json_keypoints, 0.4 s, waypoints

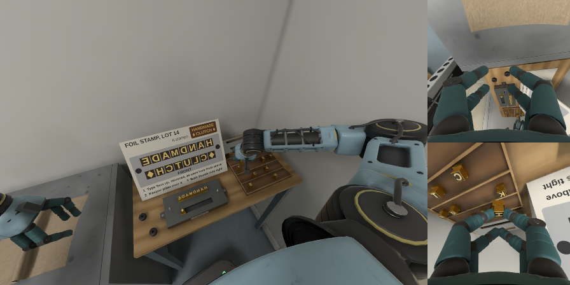R 433 -354 941, 40 -24 -89, 52 86 0, 8, tips 19 -12 130, 19 12 131, -19 5 128, -19 -5 128. L 421 263 1019, -8 -28 -96, 96 -27 0, 33, tips 19 25 131, 19 -24 131, -19 -24 131, -19 24 131. Base. Head -28 45. Camera 124 -39 1454, 62 -34 -71, -48 -88 0
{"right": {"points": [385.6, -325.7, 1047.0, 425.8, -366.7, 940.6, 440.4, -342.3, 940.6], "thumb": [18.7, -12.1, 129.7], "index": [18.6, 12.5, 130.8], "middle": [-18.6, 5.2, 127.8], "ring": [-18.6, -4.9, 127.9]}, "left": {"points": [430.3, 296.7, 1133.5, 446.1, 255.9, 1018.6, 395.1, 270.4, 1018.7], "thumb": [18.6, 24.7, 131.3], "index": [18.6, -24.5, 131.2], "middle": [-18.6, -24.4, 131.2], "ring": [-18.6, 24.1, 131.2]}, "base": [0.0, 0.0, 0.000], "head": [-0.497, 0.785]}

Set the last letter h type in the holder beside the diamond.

{"right": {"points": [370.4, -179.9, 1047.9, 390.1, -233.2, 941.8, 407.4, -223.1, 941.8], "thumb": [18.7, 6.8, 120.1], "index": [18.6, -19.5, 111.7], "middle": [-18.6, -16.9, 113.4], "ring": [-18.6, 17.2, 113.5]}, "left": {"points": [430.3, 297.4, 1133.3, 446.1, 256.3, 1018.5, 395.2, 270.8, 1018.6], "thumb": [18.6, 24.1, 130.9], "index": [18.6, -24.0, 131.5], "middle": [-18.6, -24.0, 131.5], "ring": [-18.6, 24.1, 131.4]}}
